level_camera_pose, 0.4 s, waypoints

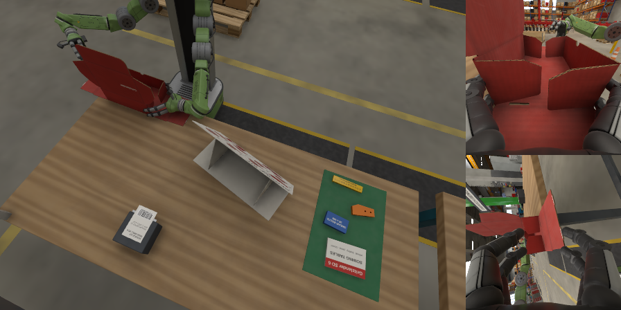R -745 856 981, 51 30 -81, -16 96 25, 60, tips 18 -38 146, 18 38 147, -18 38 146, -18 -38 147. L -349 885 752, -91 19 37, 37 0 93, 126, tips 19 93 131, 18 -90 137, -18 -89 138, -18 94 135. Base. Camera 1716, 4 89 45, 100 -4 0
R314714495551530419484596525060t500500500i500500500m500500500r500500500 L413721438409519537537500593126t500500500i500500500m500500500r500500500 B500500500

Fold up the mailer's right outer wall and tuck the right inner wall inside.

R313738496550530419485595526060r500499500 L413722438409519537538500593126t500494503i500522510m500535512r500446517
